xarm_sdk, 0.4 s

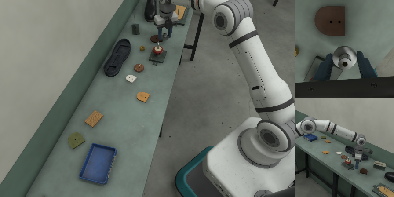R 750 -87 63, -1 0 -100, -31 -95 1, 45. Camera 105 509 736, 46 -33 -82, -60 -80 -1
arm.set_servo_cartesian([750.1, -87.1, 63.3, 179.6, 0.4, -17.9])
arm.set_gripper_position(349)

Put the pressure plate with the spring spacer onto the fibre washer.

arm.set_servo_cartesian([732.4, -54.6, 131.4, 179.6, 0.4, -17.9])
arm.set_gripper_position(316)
